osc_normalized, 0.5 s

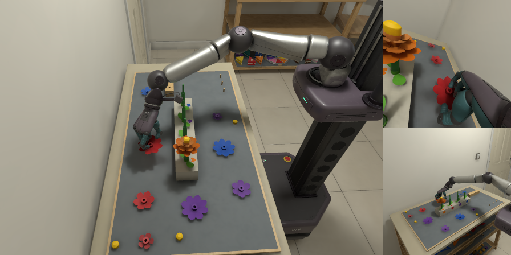R 737 170 70, -10 15 -98, 55 83 7, 26, tips 17 18 107, 17 74 108, 6 43 67, -10 41 59, -22 40 54. Base. Camera 646 812 819, -6 -69 -72, -100 6 2

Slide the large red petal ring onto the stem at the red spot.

[-0.314, -0.096, 0.567, -0.005, 0.004, -0.488, 0.77, 0.000, 0.000, 0.000, 0.000, 0.000, 0.000, 0.000, 0.000, 0.000, 0.000, 0.000, 0.000, 0.000, 0.000, 0.000, 0.000, 0.000, 0.000]
